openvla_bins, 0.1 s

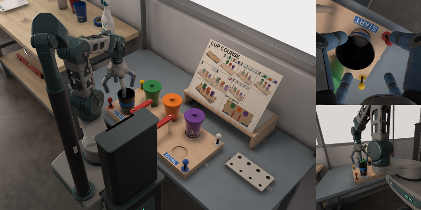R -192 -90 1680, 0 74 68, -39 -62 68, 108, tips 0 -64 158, 63 0 157, 0 63 157, -63 0 157. Base. Camera 1226, 0 -74 -68

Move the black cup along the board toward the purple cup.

133 129 128 128 128 129 172 128 128 128 128 128 128 128 128 128 128 128 128 128 128 128
